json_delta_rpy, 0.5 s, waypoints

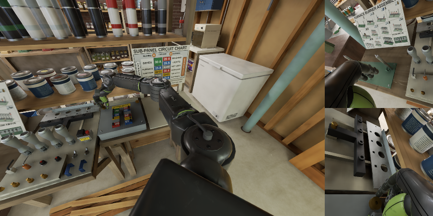R 662 -368 908, 0 3 -100, 96 29 0, 16, tips 15 25 124, 15 69 126, 6 44 74, -10 40 66, -22 39 60. L 574 137 1146, 0 0 -100, -100 0 0, 96, tips 15 12 123, 21 -106 124, 4 -106 125, -13 -107 122, -28 -104 102. Base. Head -61 40. Camera 65 -76 1357, 37 -67 -64, -88 -48 0

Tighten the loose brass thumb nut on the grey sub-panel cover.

{"right": {"position": {"x": -1.7, "y": 2.6, "z": 1.1}, "grip": 0.00, "thumb": {"thumb_x": 2.0, "thumb_y": 25.0, "thumb_z": -6.6}, "index": {"index_x": 3.7, "index_y": -27.8, "index_z": -8.5}, "middle": {"middle_x": 0.0, "middle_y": 0.0, "middle_z": -3.0}, "ring": {"ring_x": 0.0, "ring_y": 0.0, "ring_z": -3.0}, "little": {"little_x": 1.0, "little_y": 0.0, "little_z": -3.0}}, "left": {"position": {"x": -0.1, "y": -0.1, "z": 0.1}}, "base": {"forward": -0.1, "left": 0.2, "turn_left": 0.0}}
